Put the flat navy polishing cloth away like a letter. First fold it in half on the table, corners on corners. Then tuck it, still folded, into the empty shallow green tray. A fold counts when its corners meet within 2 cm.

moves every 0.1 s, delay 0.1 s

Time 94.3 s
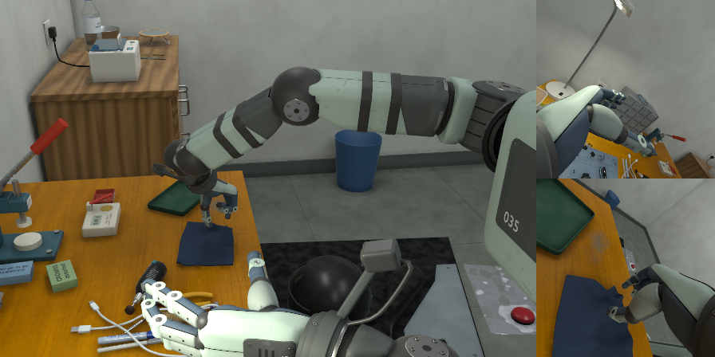C526 R474649504500600500569501572026t512513604i513565605m505537562r491534555e512566456 L484573351456497590590497544080t513510603i518411604m503411605r489410602e567537283

R500508499
R501507500
R501505500
R502504500
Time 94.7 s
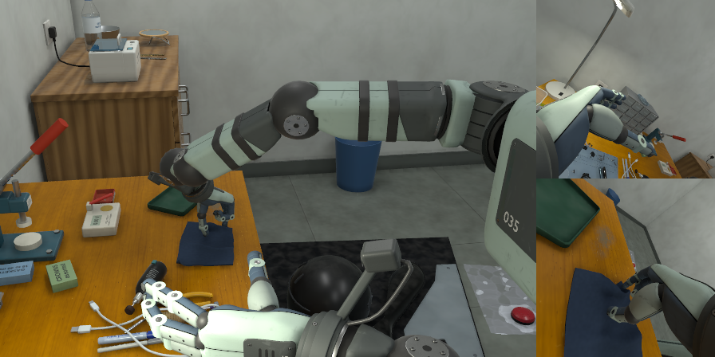C526 R473653503500600500570501572026t512513604i513565605m505537562r491534555e512571456 L484573351456497590590497544080t513510603i518411604m503411605r489410602e568537283

R502503500
hold
hold
hold
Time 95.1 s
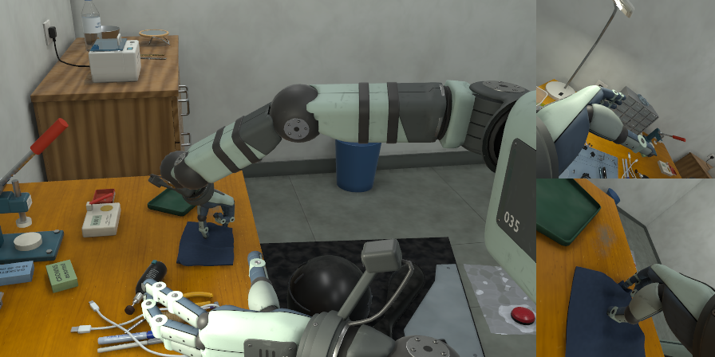C526 R473654503499600500570501572025t512513604i513565605m505537562r491534555e512572456 L484573351456497590590497544080t513510603i518411604m503411605r489410602e567537283

Rt500497500i500504500
Rt500493500i500509500
Rt500490500i500514500
R502502501t500489500i500518499
Rt500488500i501520498
Rt500491500i501517497
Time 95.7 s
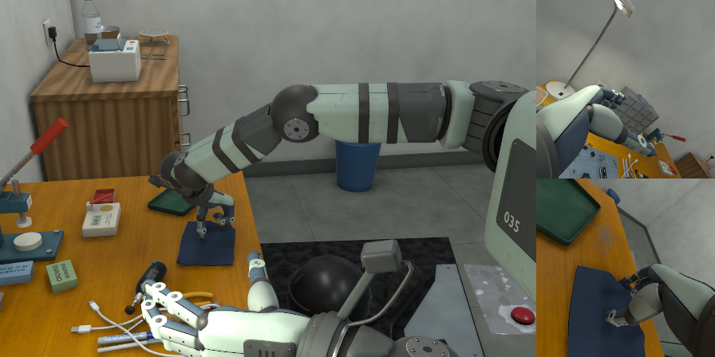C526 R473654503499600500570500572040t512504604i512577605m505537562r491534555e512572456 L484573351456497590590497544080t513510603i518411604m503411605r489410602e567537283

Ri502511497
hold
Rt501504501i501498501
Rt501518502i499483505m500500498r500500499
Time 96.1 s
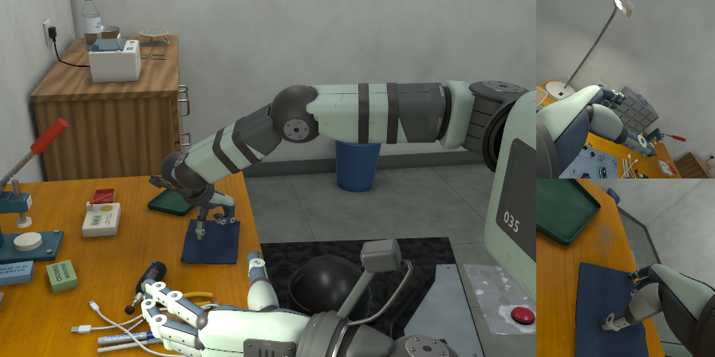C526 R473654504500600500570501572056t512495604i514592603m505537562r491534555e512572456 L484573351456497590590497544080t513510603i518411604m503411605r489410602e567537283

Rt502531500i500468505m500500497r500500497
R502501500t502538496i501460503
Rt502526495i502468501m500500497
R501504499t501516493i502476494m500500497r500500498
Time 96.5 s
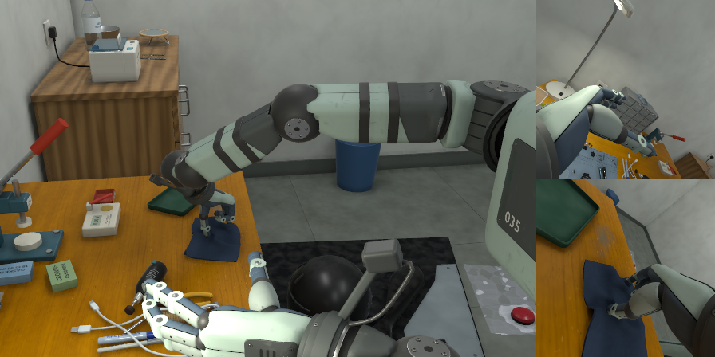C526 R473653504500600500570500571020t513521605i513571608m505537560r491534553e512572456 L485573351456497590590497544080t513510603i518411604m503411605r489410602e567537283

Rt500514496i501478492r500500498
R501503500t499510499i500488495m500500497r500500498
Rt499506501i500493498r500500498
R502502500t500504500i501495499m500500498r500501498
